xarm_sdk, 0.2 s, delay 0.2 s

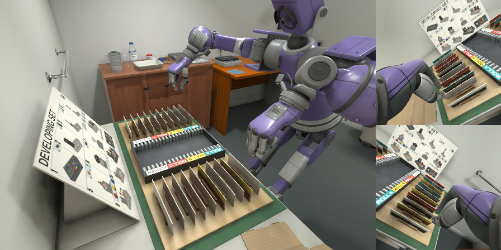R 481 -253 1018, 0 0 -100, 100 0 0, 2, tips 15 34 124, 16 58 125, 6 44 74, -10 40 66. L 481 254 1017, 0 0 -100, -100 0 0, 3, tips 15 -34 125, 16 -59 126, 6 -44 74, -10 -40 66. Base. Camera 824 536 1348, -38 -76 -52, -90 44 0
right.set_servo_cartesian([480.7, -252.8, 1017.7, 180.0, 0.0, 89.9])
right.set_gripper_position(18)
right.move_thumb(15.4, 33.9, 124.3)
right.move_index(15.8, 58.1, 125.5)
right.move_middle(6.2, 43.7, 74.5)
right.move_ring(-10.0, 40.2, 66.3)
left.set_servo_cartesian([480.8, 253.6, 1017.2, -180.0, 0.0, -89.9])
left.set_gripper_position(27)
left.move_thumb(15.5, -33.5, 124.6)
left.move_index(16.1, -59.4, 125.9)
left.move_middle(6.2, -43.8, 74.5)
left.move_ring(-9.9, -40.1, 66.1)
base.move(0.0, 0.0, 0.0)

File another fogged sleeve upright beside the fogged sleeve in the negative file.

right.set_servo_cartesian([473.6, -228.0, 981.0, 180.0, 0.0, 90.0])
right.set_gripper_position(20)
right.move_thumb(15.3, 34.0, 124.0)
right.move_index(15.4, 59.5, 125.7)
right.move_middle(6.1, 44.0, 74.0)
right.move_ring(-10.0, 40.2, 66.8)
left.set_servo_cartesian([473.8, 228.7, 981.2, -180.0, 0.0, -90.0])
left.set_gripper_position(22)
left.move_thumb(15.3, -33.5, 124.5)
left.move_index(15.8, -60.0, 125.8)
left.move_middle(6.2, -44.0, 74.6)
left.move_ring(-9.9, -40.0, 66.4)
